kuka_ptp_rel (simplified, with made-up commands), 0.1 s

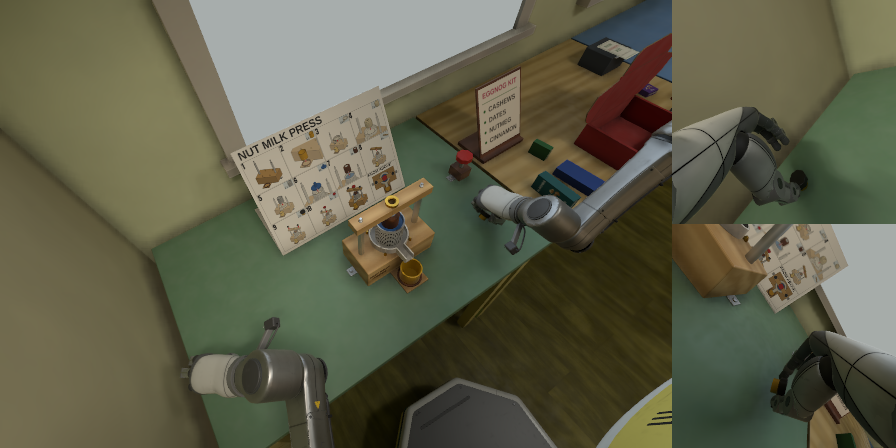R joints 56 53 -115 112 -9 -72 104, 542 -249 37, 21 -32 -92, 97 21 15, 14, tips 15 28 134, 17 68 136, 7 48 68, -12 46 60. L joints -7 30 -12 107 -22 -77 87, 494 509 68, 23 15 -96, -42 -87 -24, 59, tips 12 -13 134, 26 -88 136, 7 -89 136, -11 -43 71. Torso joints 889. Base. Camera 238 307 789, 53 -20 -83, -46 -89 -7

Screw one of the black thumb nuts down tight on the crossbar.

R: PTP_REL {A1 0.26, A2 -2.19, A3 -0.54, A4 -0.86, A5 1.32, A6 -3.53, A7 -2.72}
R: GRIP(0.4)
L: GRIP(58.8)
